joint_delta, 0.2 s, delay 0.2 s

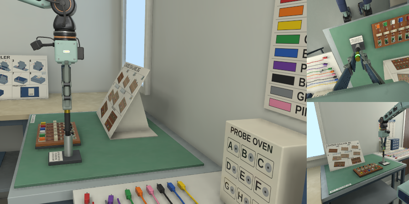R joints 14 6 5 101 0 74 -9, 439 -69 190, 0 0 -100, 0 100 0, 16. Torso joints 256. Base. Camera 396 -974 374, 33 92 -20, 94 -33 3

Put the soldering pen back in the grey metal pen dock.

R499506499522499471500484
